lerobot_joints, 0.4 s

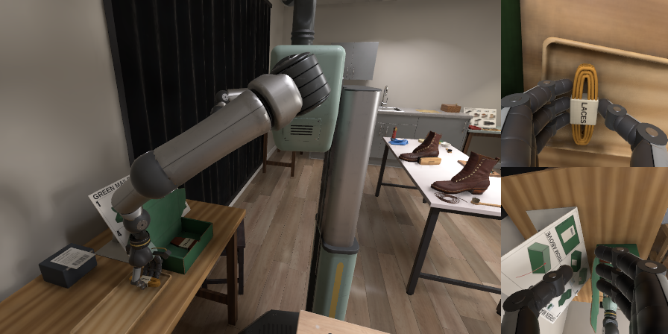R joints 20 78 -30 117 -63 -4 -49, 460 -342 278, 26 34 -90, -95 27 -18, 26, tips 0 -23 145, 23 21 147, 0 21 147, -23 21 146. L joints 59 24 -100 64 -57 -15 32, 526 179 22, 1 0 -100, 10 100 0, 28, tips 0 23 144, 23 -22 146, 0 -23 146, -23 -22 146. Torso joints 922. Base. Camera 115 808 688, 9 -93 -36, -99 -11 1
{"right_j1.pos": 19.6, "right_j2.pos": 78.3, "right_j3.pos": -29.8, "right_j4.pos": 116.5, "right_j5.pos": -62.6, "right_j6.pos": -4.4, "right_j7.pos": -49.3, "right_grip.pos": 21, "right_thumb_x.pos": 0.0, "right_thumb_y.pos": -23.0, "right_thumb_z.pos": 145.1, "right_index_x.pos": 23.0, "right_index_y.pos": 20.8, "right_index_z.pos": 146.5, "right_middle_x.pos": 0.0, "right_middle_y.pos": 20.8, "right_middle_z.pos": 146.5, "right_ring_x.pos": -23.0, "right_ring_y.pos": 21.0, "right_ring_z.pos": 146.4, "left_j1.pos": 59.4, "left_j2.pos": 24.1, "left_j3.pos": -99.6, "left_j4.pos": 63.7, "left_j5.pos": -57.0, "left_j6.pos": -15.5, "left_j7.pos": 32.0, "left_grip.pos": 22, "left_thumb_x.pos": 0.0, "left_thumb_y.pos": 22.9, "left_thumb_z.pos": 144.2, "left_index_x.pos": 23.0, "left_index_y.pos": -22.3, "left_index_z.pos": 145.8, "left_middle_x.pos": 0.0, "left_middle_y.pos": -22.7, "left_middle_z.pos": 146.1, "left_ring_x.pos": -23.0, "left_ring_y.pos": -22.3, "left_ring_z.pos": 146.2, "t1.pos": 922.3, "forward.pos": 0.0, "left.pos": 0.0, "turn_left.pos": 0.0}

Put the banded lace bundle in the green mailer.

{"right_j1.pos": 19.5, "right_j2.pos": 78.4, "right_j3.pos": -29.8, "right_j4.pos": 116.6, "right_j5.pos": -62.4, "right_j6.pos": -4.4, "right_j7.pos": -49.3, "right_grip.pos": 21, "right_thumb_x.pos": 0.0, "right_thumb_y.pos": -22.6, "right_thumb_z.pos": 144.5, "right_index_x.pos": 23.0, "right_index_y.pos": 21.4, "right_index_z.pos": 146.8, "right_middle_x.pos": 0.0, "right_middle_y.pos": 21.4, "right_middle_z.pos": 146.8, "right_ring_x.pos": -23.0, "right_ring_y.pos": 21.4, "right_ring_z.pos": 146.6, "left_j1.pos": 63.3, "left_j2.pos": 27.6, "left_j3.pos": -98.9, "left_j4.pos": 73.9, "left_j5.pos": -62.2, "left_j6.pos": -17.0, "left_j7.pos": 37.9, "left_grip.pos": 10, "left_thumb_x.pos": 0.0, "left_thumb_y.pos": 7.9, "left_thumb_z.pos": 139.2, "left_index_x.pos": 23.0, "left_index_y.pos": -13.3, "left_index_z.pos": 143.8, "left_middle_x.pos": 0.0, "left_middle_y.pos": -12.7, "left_middle_z.pos": 144.1, "left_ring_x.pos": -23.0, "left_ring_y.pos": -12.3, "left_ring_z.pos": 144.2, "t1.pos": 922.4, "forward.pos": -0.1, "left.pos": -0.1, "turn_left.pos": 0.0}
